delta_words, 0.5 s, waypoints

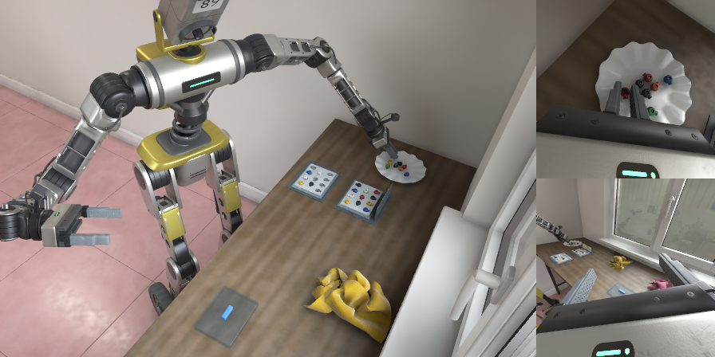R -309 726 639, 99 7 7, 9 -36 -93, 110. L 528 1048 1326, 67 73 -11, -16 0 -99, 16. Base. Camera 1821, 3 67 74, 100 -4 0

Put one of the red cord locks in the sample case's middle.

R right 0 L left 60 up 42 near 26 ccw 10 close 5 B500500500
